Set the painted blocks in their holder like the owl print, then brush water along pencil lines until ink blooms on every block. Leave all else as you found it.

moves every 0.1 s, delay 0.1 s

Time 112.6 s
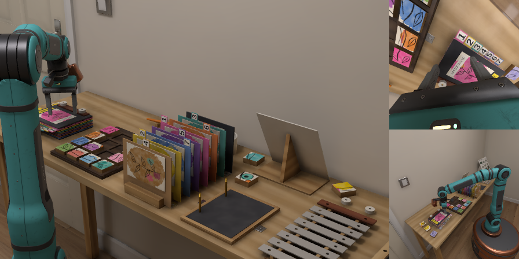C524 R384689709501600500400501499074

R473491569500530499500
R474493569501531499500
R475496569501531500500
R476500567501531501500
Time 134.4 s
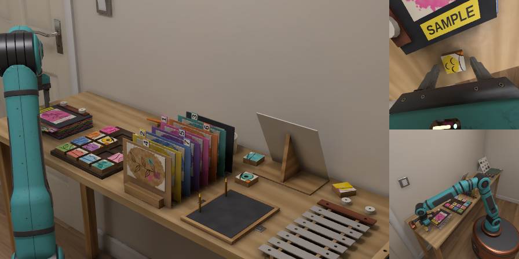C524 R350704750500600500424500435074

R500503499500500500460
R500500499500500500460
R500499499500500500460
R500499499500500500460
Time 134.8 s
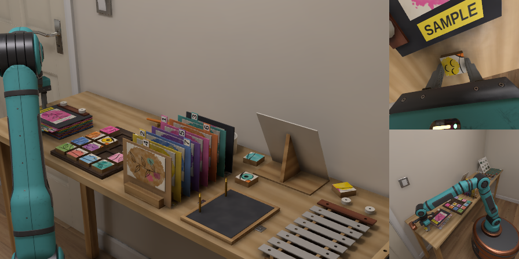C524 R350706751500600500424500435049

R500499499500500500490
R500499499500500500490
R500498499500500500490
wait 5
R501499498
R501498498
hold
hold
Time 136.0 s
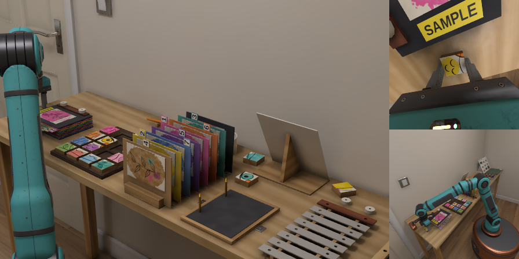C524 R350706750499600500424499435049

hold
R502485496500502500500
R504472494500505500500
R508462488501511499500
R512462483501517499500
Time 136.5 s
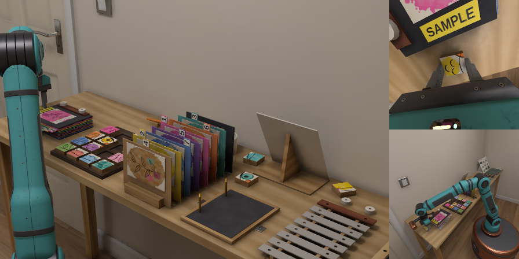C524 R350703750500600499423499436049

R513470481500519499500
R513477482500518500500
R511484484500516500500
R511487484500516500500
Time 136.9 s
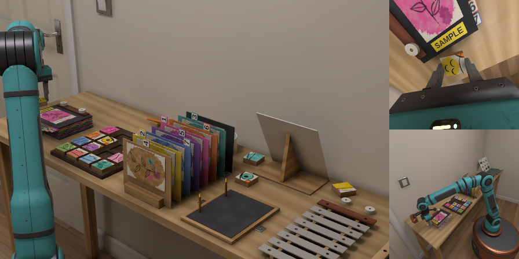C524 R354693745500600500412500452049

R513488482500517500500
R515489479500520499500
R519489474500524499500
R523489468500529499500
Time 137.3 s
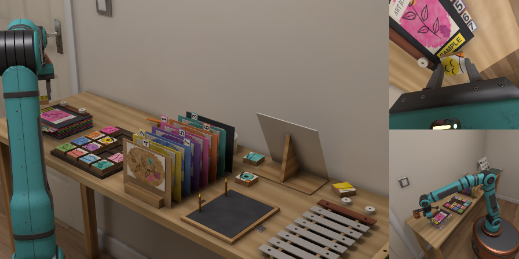C524 R358689739500600500405500470049

R529491462500534500500
R533493458500538500500
R535496455500539500500
R537499453500540500500
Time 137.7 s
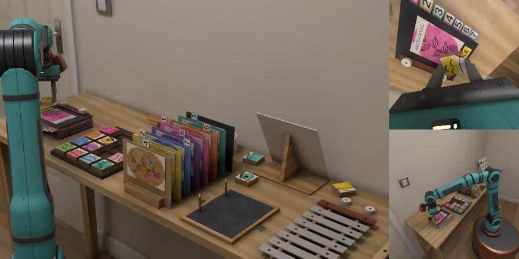C524 R367687728501600500400501505049

R537502452500540500500
R538503452500540500500
R538505452499540500500
R539505452499540500500
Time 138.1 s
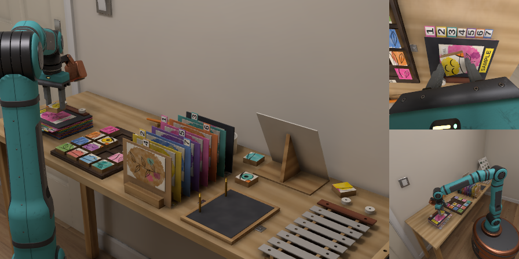C524 R378687714500600500413500549049

R539505453499540500500
R539505453500540499500
R539504453500540499500
R539504454500541499500
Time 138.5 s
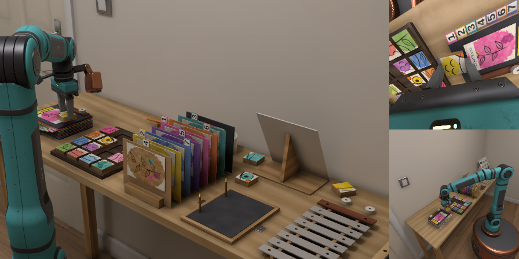C524 R391689698499600500443500582049

R539504454500541500500
R539504455500541500500
R539504455500541499500
R539504454499541499500
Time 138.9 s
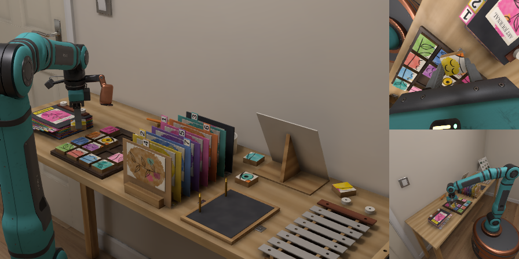C524 R404691684499600500486499599049

R539505454499540499500
R539507455499540500500
R539510456500539499500
R537513459500537499500
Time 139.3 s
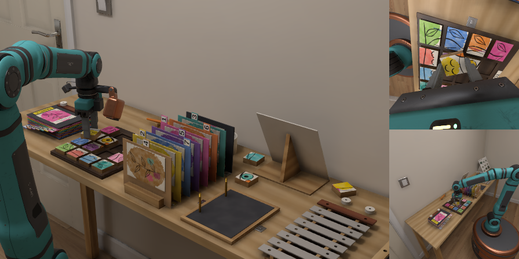C524 R416693669500600500531500595049

R530516467499530499500
R521518476499522499500
R512514486
R506508493500506500500
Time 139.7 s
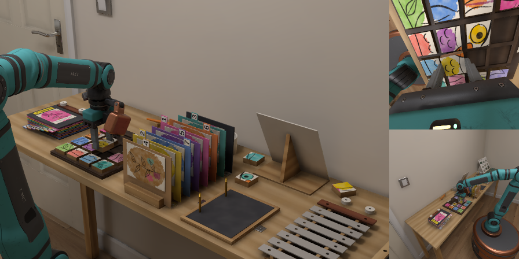C524 R427698658500600500563500578049

hold
hold
hold
hold
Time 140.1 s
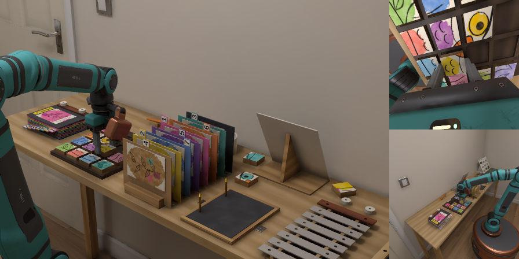C524 R428700656500600500567500574049

hold
R499499500
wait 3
R499502500
R500505500
R500509500
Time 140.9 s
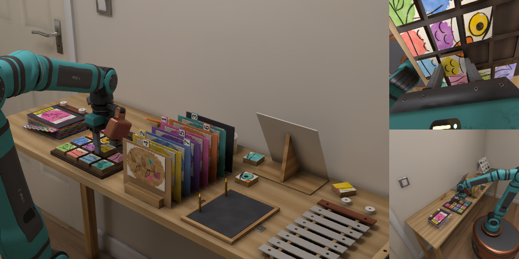C524 R428701656500600500567500574049

R500510500
hold
R499503499500500500510
R499501499500500500505
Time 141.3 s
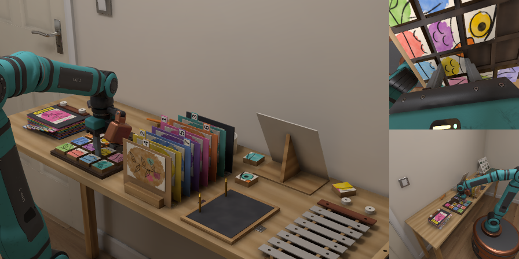C524 R428704657500600500567500574049

hold
hold
hold
hold
R500492500
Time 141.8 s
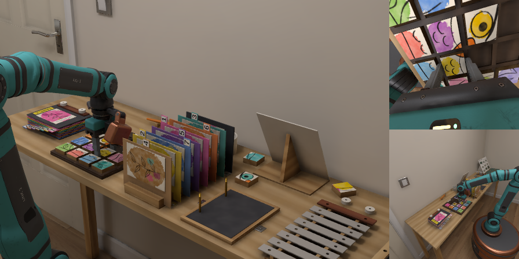C524 R428704657500600500567500574054

R501482499
R504466498
R509451495
R520439490501500500500
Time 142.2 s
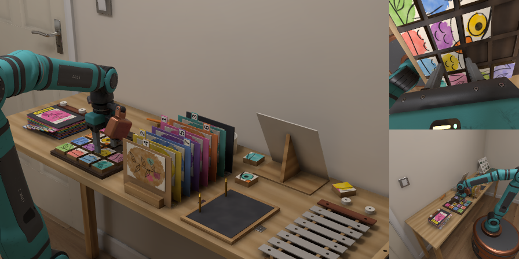C524 R429698657500600500567500574054

R530432485501501500540
R541431480501501501500
R549435477501501502500
R556441474502501502500
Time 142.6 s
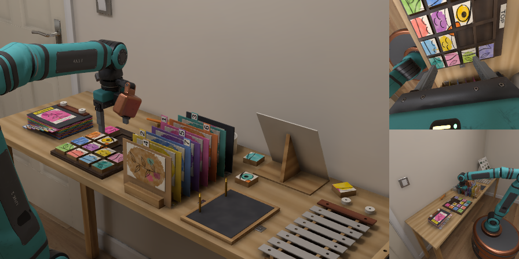C524 R438677652499600501568500574093

R561447471502502503500
R565454468503502503500
R568460465503503504500
R570468463503503504500
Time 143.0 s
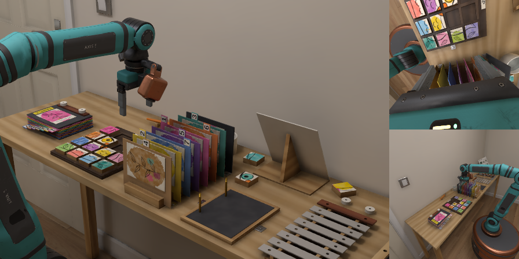C524 R458660643495600504569500572094

R571474461503503505500
R572481458502503505500
R572487456502503505500
R572493454502504505500
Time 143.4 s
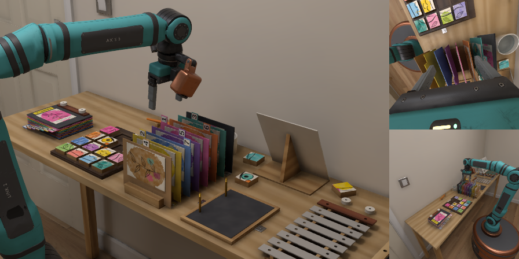C524 R481652631489599508571502570094

R571500454502504506500
R571509455502505505500
R570518459503506505500
R565528467503508504500
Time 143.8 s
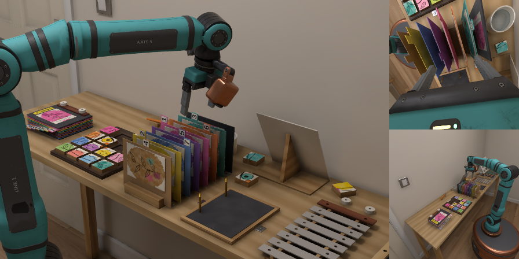C524 R504652617483598512574505567094

R558535476504509503500
R550543487504510502500
R543548496505510501500
R538554504505511501500
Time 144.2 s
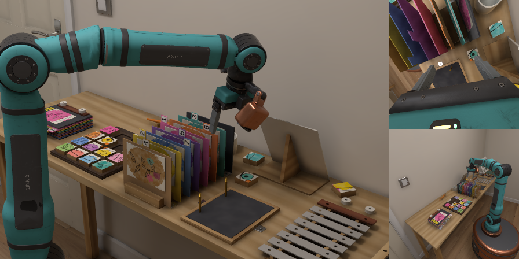C524 R523663609481596518580505559094

R534558509505512500500
R530565513505512499500
R526568515505512499500
R518563513504509499500
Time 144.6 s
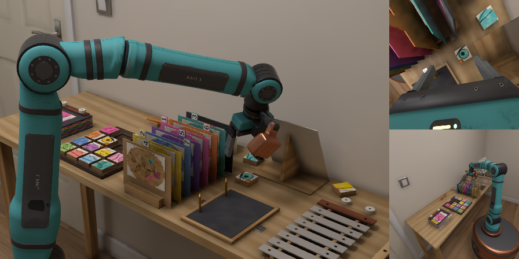C524 R534683612483595526587502549094

R511552509503506499500
R505532505
R501516502
R500504501500501499500
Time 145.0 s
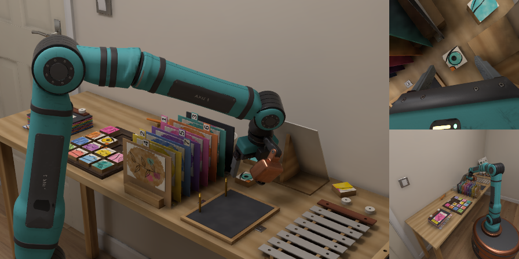C524 R538699615485594530590500543094

hold
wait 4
R498498499
hold
hold
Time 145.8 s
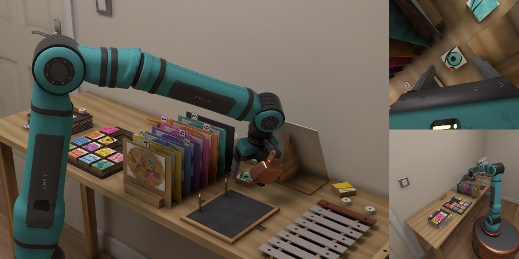C524 R538700616486594530591500542094

hold
hold
R499506500500499500500
R499512500
R499515500
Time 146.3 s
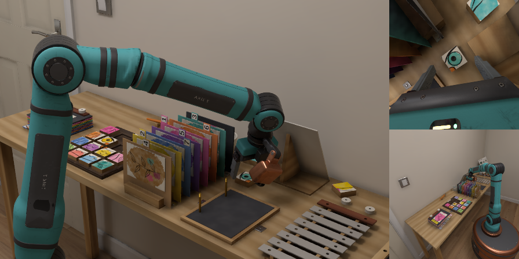C524 R538700615486594530590500543094

R499513500
R499508500
R499504500500500500460
R499501500500500500460
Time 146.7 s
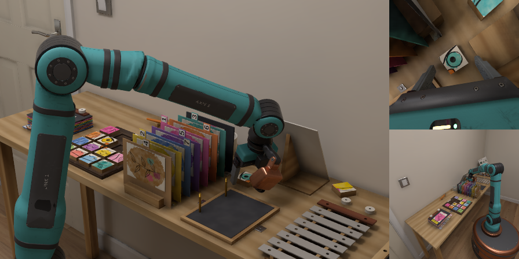C524 R538705616485594530590500543094

R499500500500500500460
R499499499500500500460
R499499499500500500490
R499498499500500500490
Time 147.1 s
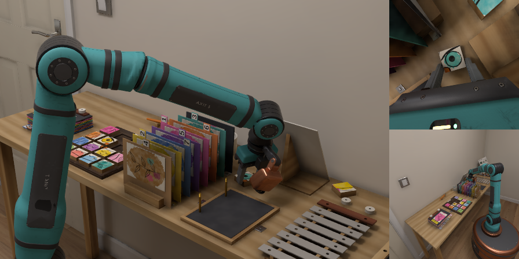C524 R538706616485594530590500543049

R499498500500500500490
R499498500500500500490
hold
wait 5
R499483500
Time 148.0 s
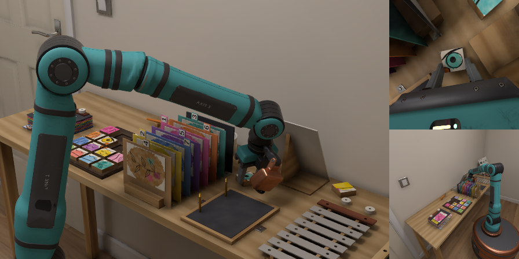C524 R538705616485594530590501543049

R499466500
R499442500
R498425500
R498415500500498500500
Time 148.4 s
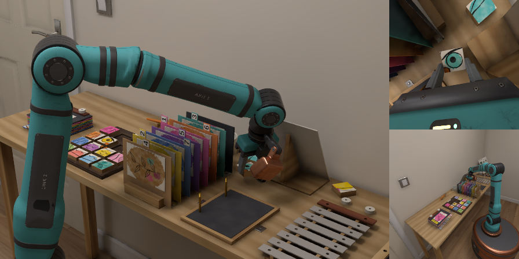C524 R538694616485594530590501543049

R496412499501496500500
R491420499501487500500
R484430499501477500500
R477445500500468500500
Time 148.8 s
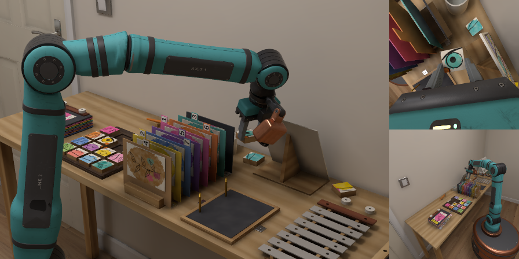C524 R537667615483594529587500550049

R474457500500463500500
R472468501501460500500
R470475501501458500500
R466479503501454501500
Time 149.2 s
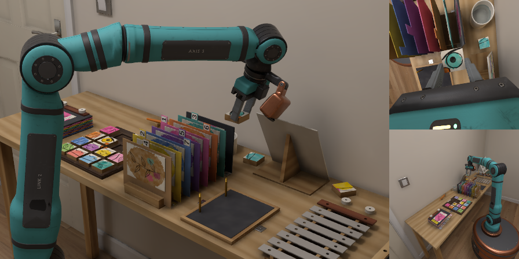C524 R529654616474594520560499580049

R463481504500451501500
R461484508500449501500
R460486510500448501500
R458490512500448501500
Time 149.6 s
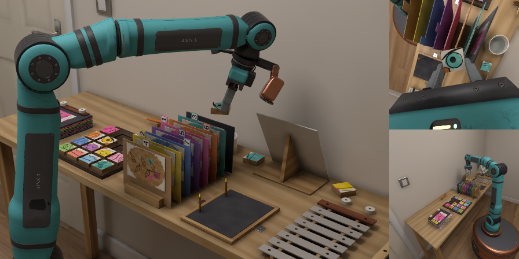C524 R518648618466594503509500600049

R458492514500449501500
R457495517500450501500
R458497519500450501500
R457498521500450501500
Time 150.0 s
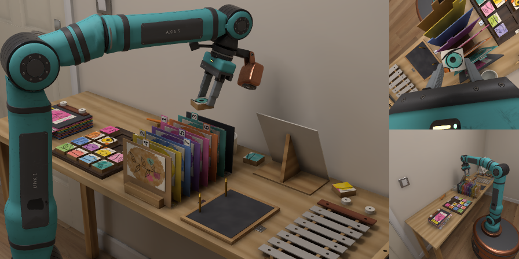C524 R505646622469594484453500588049

R458500522500451501500
R458501524500451501500
R459503524499451501500
R460504525499451500500
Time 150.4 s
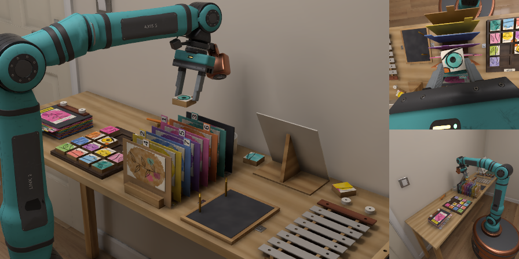C524 R491647630482593469413499549049

R460505525499451500500
R461506525500451500500
R462508524500450501500
R464509524500450501500
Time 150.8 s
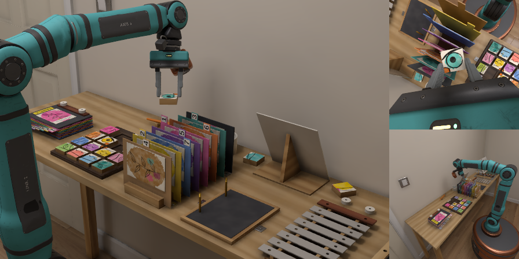C524 R479649638501593462400500496049

R465510524500449500500
R466512524501449500500
R466514523501449500500
R466516522501449501500
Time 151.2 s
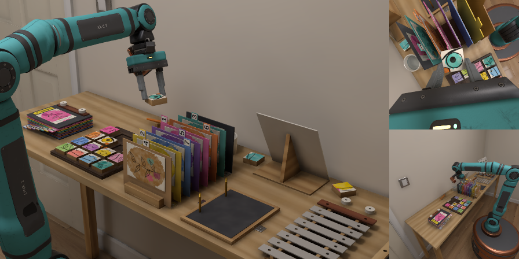C524 R468652646522592469419499442049

R467519522501448501500
R467521522501448501500
R468524522501448501500
R468526521501448501500
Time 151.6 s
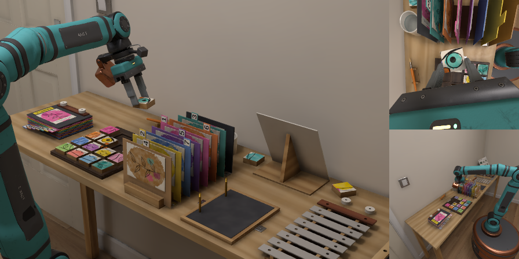C524 R457659654535593486464499407049

R469529520501448502500
R469532519501449502500
R469535518501450503500
R470539517501451503500
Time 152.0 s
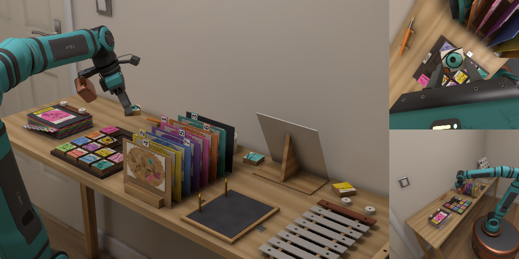C524 R447669661535593507522499402049

R471544515500453502500
R476552512500461502500
R482558509500470501500
R489557505500482501500
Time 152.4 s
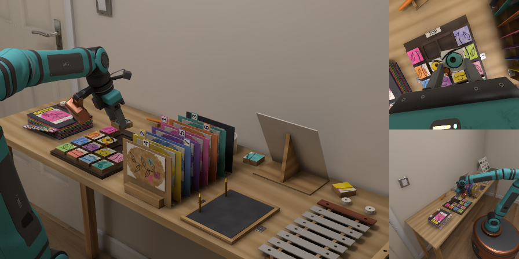C524 R438684666526594522566499425049

R494550501
R497533499
hold
hold
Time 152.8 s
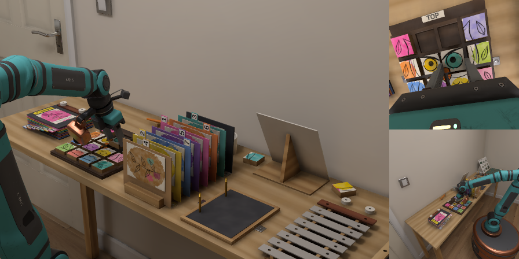C524 R436699667523594525574500433049

R500500499
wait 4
R500499499
hold
hold
R501503499500499500500
R501506499
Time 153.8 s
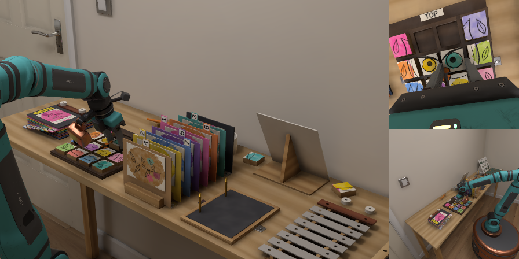C524 R436700666523594525574500433049

R500509499
R500510499
hold
R500504499501500500510
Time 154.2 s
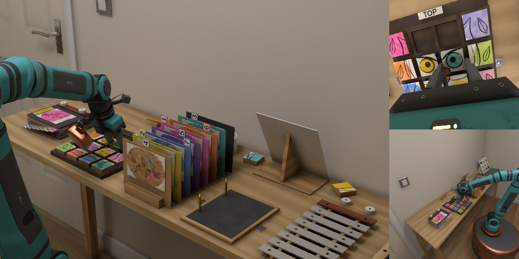C524 R437703666522594525575500434049

R500501499501500500505
hold
hold
hold
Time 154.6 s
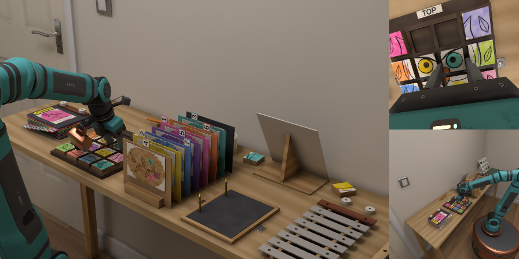C524 R437704666522594526575500434053

hold
R500492499
R500483499500501500500
R504467498499505500500
R510455497499511500500
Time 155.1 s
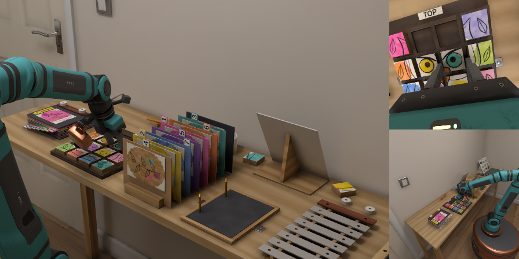C524 R437701666522594525574500433054

R520447493499521500500
R528445490498530500520
R535447487498537500500
R539451486498541500500
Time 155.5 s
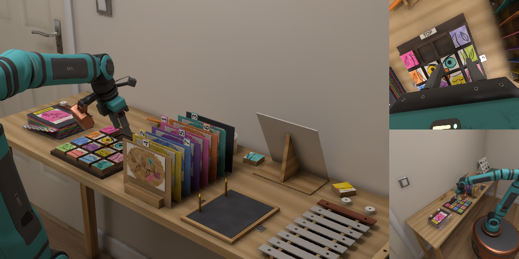C524 R443685664527595518557499418066

R541456484498543500500
R541459483497544500500
R542463482497545500500
R542465481497546501500
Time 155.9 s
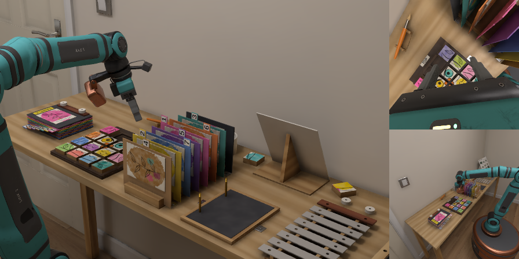C524 R456670659531595501513497401074

R543468480498547501500
R543469479499546501500
R543472478499546501500
R543474478499546501500
